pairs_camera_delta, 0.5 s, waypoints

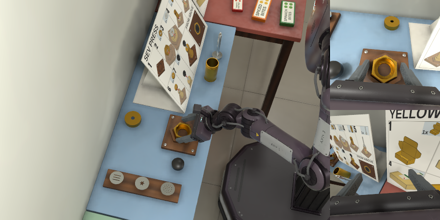R 181 -535 1853, -65 68 33, -32 -65 69, 110. L 61 67 1674, -69 23 69, 24 -83 51, 74. Camera 1500, 1 -53 -85

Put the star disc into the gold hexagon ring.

R: position x=-1 y=+0 z=+1 rotation rx=+0.1 ry=+0.0 rz=+0.0 | L: position x=-20 y=+18 z=-57 rotation rx=-0.2 ry=+0.0 rz=-0.4 grip=-3
